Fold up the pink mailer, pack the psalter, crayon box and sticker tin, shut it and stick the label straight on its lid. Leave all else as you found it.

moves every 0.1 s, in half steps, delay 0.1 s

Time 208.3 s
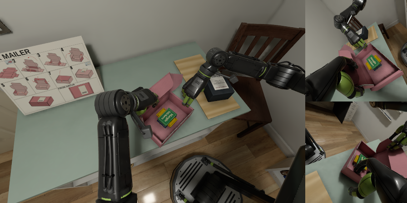C560 R549646336502600504430504429051t515514625i523581625m507579624r491540566l478539560e634610343 L492622309489599512425500434060t514490624i524416626m507415625r490459565l479461559e487596221

Rm499510505 L487496486512532500500
L490496490515532494500t501502500m499500500
Ri500499500m498510505 L491496492515532494500
Rm498511505 L490494494515532494500
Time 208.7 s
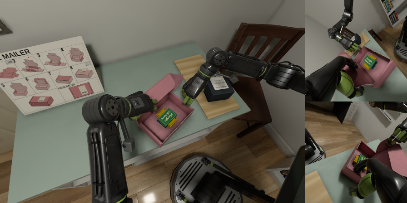C560 R549646336502600504430504429051t515514625i524580625m507579624r491540566l478539560e634610343 L490621306495597524411506455060t515490624i524416626m507414625r490459565l479461559e487597220

L490494494514532492500
Ri499500500 L490494494515528489500t500501500i500499499r500500501l500500501
Rm498512505 L492492493517520481500
L492490493518514476500i500499500
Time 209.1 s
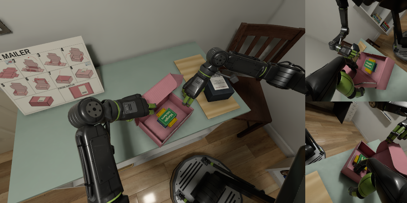C560 R549646336502600504430504429051t515514625i524580625m506579625r491540566l478539560e634610343 L488619305508593536404517477062t515492624i524415625m506414625r490459566l479461559e487597221

L490490494517512474500
L490492494518512471500
Rm499513504 L492492493518514471500m500500501
L495492496514512476500
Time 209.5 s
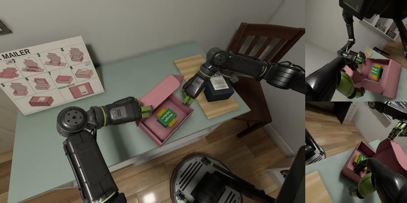C560 R549646336502600504430504429051t515514625i523580625m506579625r491540566l478539560e635610343 L487617304531583547409540490062t515492624i524415626m506414625r490459566l479461559e489599224

L497494499508506486500
hold
Rm498514504 Lm500500499
hold
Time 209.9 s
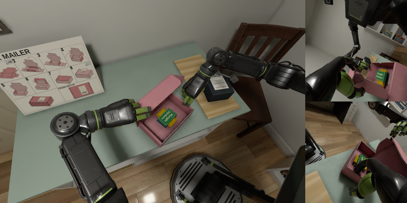C560 R549646336502600504430504429051t515514625i523580625m507580625r491540566l478539560e635610343 L487616303540577550413548496063t515492624i524415626m506414626r490459566l479461559e490599225

hold
hold
L497500502
Rm498514504 L497502502
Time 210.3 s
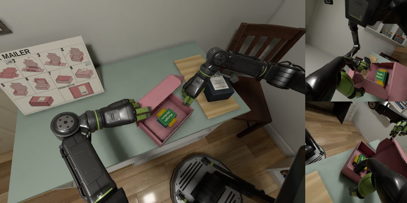C560 R549646336502600504430504429051t515514625i523580625m506580625r491540566l478539560e635610343 L487616303540577550412548496063t515492624i524415626m506414625r490459566l479461559e489598226

hold
hold
R506522503m498515504 L499500503
R508484507
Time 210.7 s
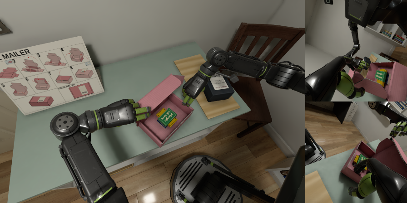C560 R549646336502600504430504429052t515514625i523580625m506581626r491540566l478539560e635610344 L487616303540577550412548496063t515492624i524415626m506414625r490459566l479461559e489598226

R512442509500500496500t500497500i501504500m498518503 Lm500501501
R510422510486496513500m500505499
R515424514473490529500t500494500i500506500m501495497
R518434515467488535500m502491497 L504496495500502500500
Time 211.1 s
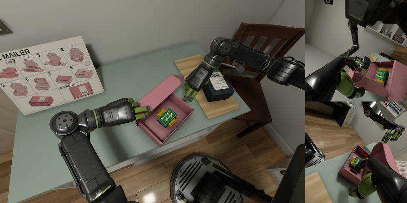C560 R551633339493600494432491427063t515511625i524584625m505593628r491540566l478539560e638606346 L486616304540577549413548496063t515492624i524415626m506414626r490459566l479461559e489598226

R515438517466488536500t500493500i500506500m501497498
R503448517472488535500m501500499
R492456518481488534500t500493500i500506500m500505500 Lm500500499
R484464516490488534500t500495500i500505500
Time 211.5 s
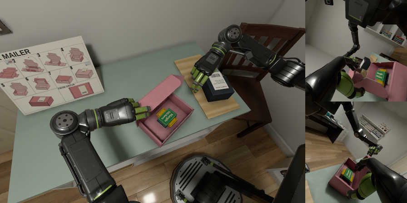C560 R551622342471592474444462427070t515504625i524590625m506590626r491540566l479539560e640608345 L486616304541577549413548497062t515492624i524415626m506415626r490459566l479461559e489598226

R478468518494488534500t500494500i500506500m500506500 Lm500500499
R476470519497488534500t500494500i500506500m500506500 L503498498501502502500
R472474519500486532500t500496500i500503500m500504500
R460484519508476525500
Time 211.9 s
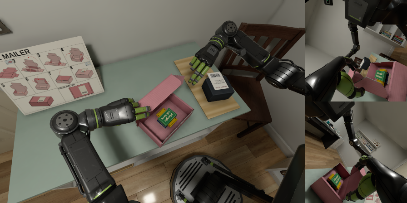C560 R544614347450579466466446423087t515496625i524598625m506598626r491540566l479539560e632609344 L486616304541577549412548497062t515492624i524415626m506414625r490459566l479461559e489598226

R451496515516470516500t500504500i500496500m500496500 L501500497
R456502505515474510500t500504500
R473502497509480504500i500496500 Lm500500501
R484502493505484504500t500503500i500496500m500496500 L503498498500502500500
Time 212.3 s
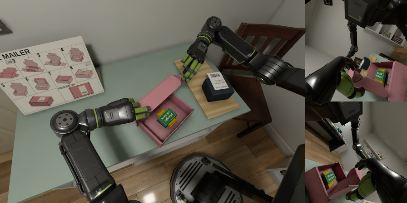C560 R535615349450578463487450414079t515500625i524593626m506594626r491540566l478539560e616603345 L486616304541577549412548498063t515492624i524415626m506414625r490459566l479461559e490598226

R489502493503486505500t500504500i500496500m500496500 L503496498
R489502493502486503500i500496500m500496500
R486502492505486501500t500503500i500496500m500495500 L502498499t500498501m500501500
R489504493514492496500t500503500i500495500m500495500 L504502502495502512500i500501500m500502500e495486503
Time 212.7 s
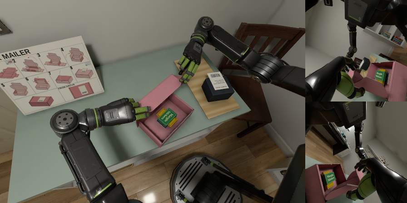C560 R532615347452578459498452412070t515504625i524589625m506589626r491540566l479539560e609600345 L486616304541577548412548498063t515492624i524415626m506414626r490459566l479461559e490597227

R492506493522496490500t500503500i500495500m500495500 L506506506490502522500t500499500i500499500m500501500
R493506495527498487500t500503500i500496500m500496500 L505506509486500527500t500493499i500503500m500503499r500500499
R493506495527498487500t500508500i500495500m500495500e492476507 L505506509486500527500t500487499i499505500m500506499r500500497l500500498
R495506496524500490500t500506500m500496499r500500499l500500499e497482506 L504506507491502524500t500494500i500503500m500503500l500500497
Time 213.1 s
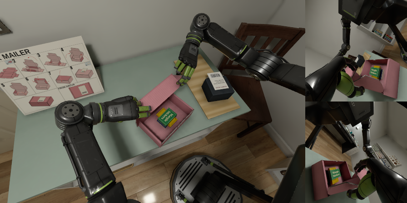C560 R530618347460588473497469405061t515508625i524583625m506583626r491540566l479539560e607596346 L486618306527588540405531496053t515485624i524417626m506417625r490459565l479461559e488594228

R497506499522500494500t500502500i500496500m500495500r499500500 L503506505494500522500m500501500r500500497
R496506498519500496500t500503500i500497500m500496500 L504508502496500521500l500499498
R498504497517500497500t500503500l501500500 L503508501497500518500
R501502497511500498500m500501500 L502502499499500510500
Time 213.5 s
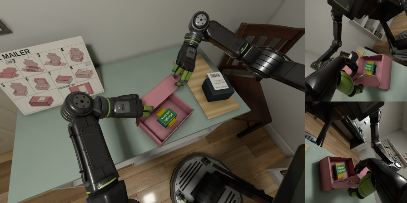C560 R529620347464592487496484401051t515513625i524579626m506578626r490540566l478539559e608595346 L486620307513592536401516496050t515483624i524418626m506417625r491459562l479460556e488593228

R501500497504502500500t500500499i500499500m500499500 L502500499500498504500r499499499
R500500496501514497500t500501500i500501500m500501500 L507500500497486502500m500501500r499499498l500499499
R499500491500528493500t500499500i500502500m500501500 L512500500493472500500
R500498488499534491500 L514498501491466501500t500501500r500501500l501500500
